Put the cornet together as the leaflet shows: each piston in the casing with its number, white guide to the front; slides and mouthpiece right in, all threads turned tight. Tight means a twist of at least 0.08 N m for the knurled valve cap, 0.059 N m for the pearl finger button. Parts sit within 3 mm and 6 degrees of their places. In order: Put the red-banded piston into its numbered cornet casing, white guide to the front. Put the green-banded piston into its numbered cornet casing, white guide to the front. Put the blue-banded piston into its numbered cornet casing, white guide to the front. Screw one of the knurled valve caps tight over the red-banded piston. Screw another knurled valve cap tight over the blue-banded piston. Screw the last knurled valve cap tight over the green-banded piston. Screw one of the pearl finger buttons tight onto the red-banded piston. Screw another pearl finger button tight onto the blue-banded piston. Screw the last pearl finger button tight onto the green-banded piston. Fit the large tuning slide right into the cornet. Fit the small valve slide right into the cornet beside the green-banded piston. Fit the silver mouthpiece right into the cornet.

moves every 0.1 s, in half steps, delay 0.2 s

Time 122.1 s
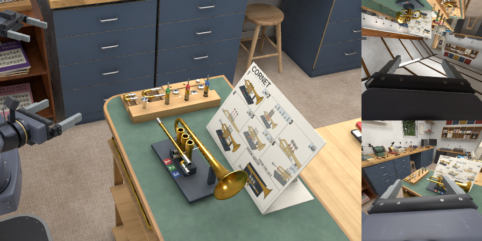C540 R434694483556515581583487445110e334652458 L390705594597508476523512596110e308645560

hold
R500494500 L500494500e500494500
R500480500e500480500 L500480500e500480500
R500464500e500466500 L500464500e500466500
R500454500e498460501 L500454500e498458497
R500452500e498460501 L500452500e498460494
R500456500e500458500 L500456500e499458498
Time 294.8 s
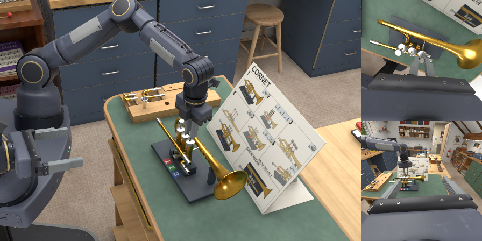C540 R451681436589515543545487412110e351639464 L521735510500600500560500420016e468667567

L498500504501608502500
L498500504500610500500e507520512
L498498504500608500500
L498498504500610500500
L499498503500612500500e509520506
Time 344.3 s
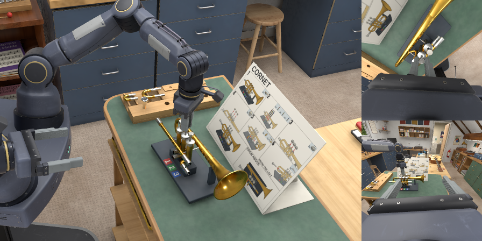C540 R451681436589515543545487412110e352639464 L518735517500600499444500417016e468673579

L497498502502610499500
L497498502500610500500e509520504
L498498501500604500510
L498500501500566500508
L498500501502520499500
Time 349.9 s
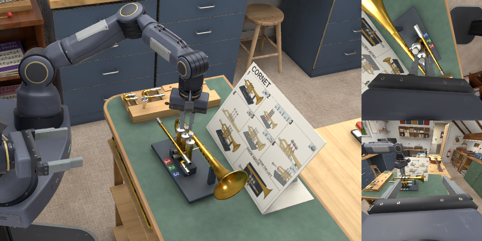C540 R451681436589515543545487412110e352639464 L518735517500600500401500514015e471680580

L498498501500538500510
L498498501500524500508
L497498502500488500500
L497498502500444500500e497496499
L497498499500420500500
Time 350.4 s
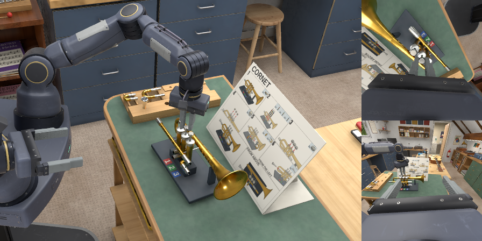C540 R451681436589515543545487412110e351639464 L518735517500600500406500533015e471680580

L497500499500412500500
L497498499500412500500e495486496
L498498501500412500500
L498500501500412500500
L498498501500410500500e495486496
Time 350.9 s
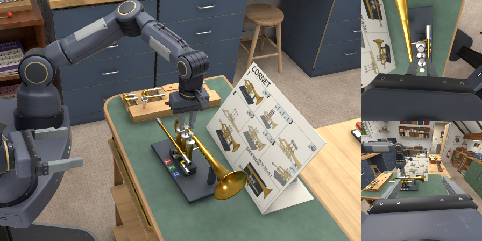C540 R451681436589515543545487412110e351640464 L517735517499600500409499458023e470677580

L498498501500410500500
L499498498500410500500
L497498499500432500484e497490495
L498498501500468500500
L498500501500512500500
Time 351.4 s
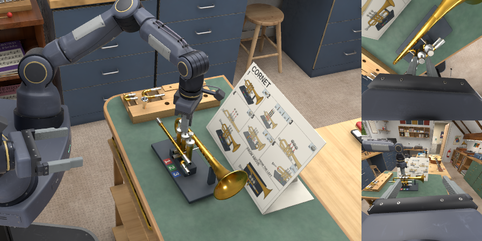C540 R451681436589515543545487412110e351639464 L518735517500600500470500405023e468673578

L498498501500554500500
L497498502500578500500e506516506
L497498502500584500500
L498500501500584500500
L497498499500582500500e508516505
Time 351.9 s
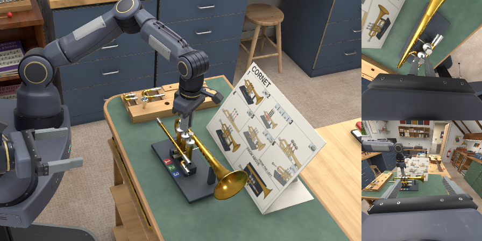C540 R451681436589515543545487412110e351639464 L518735517500600500438500421016e469674578

L497498499500584500500
L498500501500584500500
L498500501500576500500e505516504
L498498501499564498500
L498498501499542498500
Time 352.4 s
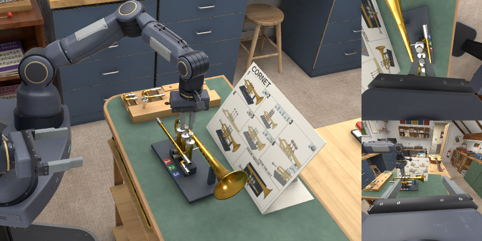C540 R451681436589515543545487412110e352639464 L518735517499600500401499488016e471678579

L498498501500520500500
hold
hold
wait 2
L497498502502522499500
L497498502502540499510
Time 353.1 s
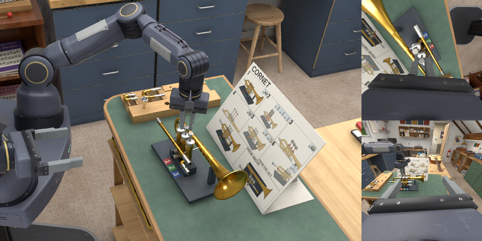C540 R451681436589515543545487412110e351639464 L518735517500600499401500514016e471680580

L497498502500530500508e504510502
L498498504500508500500
L498498501500460500500
L497498499500414500500e495486496
L497498499500394500500
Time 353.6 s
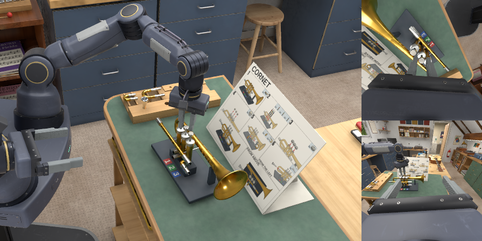C540 R451681436589515543545487412110e351639464 L518735517500600500405500532026e471681581

L498500501500390500500e494482494
L498498501500392500500
L497498499500396500484e494484494
L497498499500438500500
L498498501500488500500
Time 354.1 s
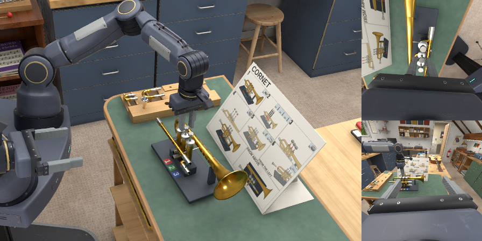C540 R451681436589515543545487412110e351639464 L518735517500600500418500443024e470676579

L500498500500544500500
L498498501500586500500e508518505
L498498501500604500500
L497498499500606500500
L497498499500588500500e505516504
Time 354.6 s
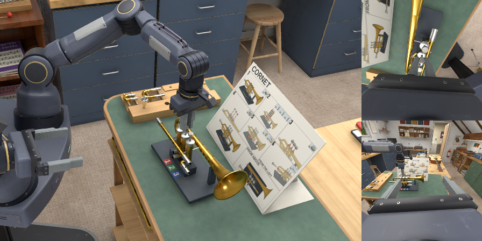C540 R451681436589515543545487412110e352639464 L518735517500600500415500447016e470677579

L497498499500562500500
L498500501500534500500
hold
hold
hold
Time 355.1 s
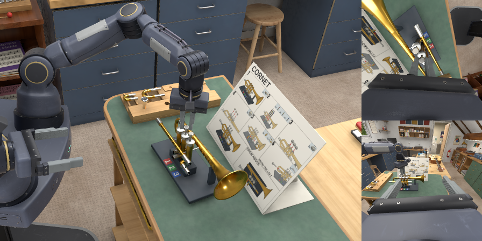C540 R451681436589515543545487412110e351639464 L518735517500600500401500513016e471680580

hold
L497500499500522500500
L497498499500542500500
L498498501499530498500
L498498501499510498500
hold
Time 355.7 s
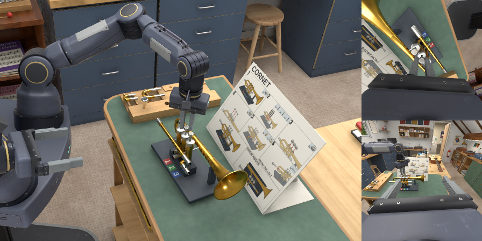C540 R451681436589515543545487412110e351639464 L518735517499600500404499529016e471680580

L498498501500502500500
hold
L498498501500498500500
L498498501500482500500e503504501
L498498501500468500510
L498498501500476500507
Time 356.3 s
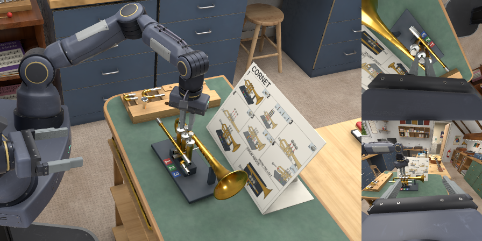C540 R451681436589515543545487412110e351639464 L518735517500600500405500532016e471680580

L497498499500490500500
hold
hold
hold
hold
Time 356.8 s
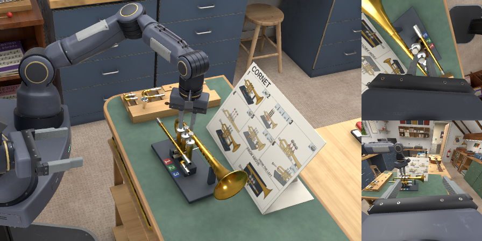C540 R451681436589515543545487412110e352639464 L518735517499600500401500516023e471680580

hold
hold
hold
L497500502
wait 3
L497466502
L496434512501504497510
L489432547498516489500e466468543
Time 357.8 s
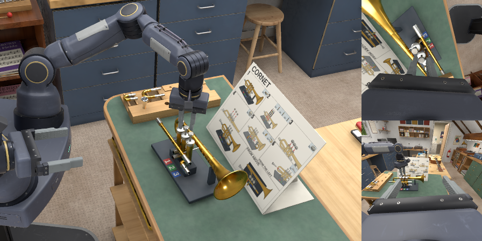C540 R451681436589515543545487412110e352639464 L517734517499600500401499516023e471680580

L483448586495524482519e443472590
L482472613496528474500e422476613
L480492622500532474509e409484614
L474508623505534482500e413496598
L470516625510534494509e421504581
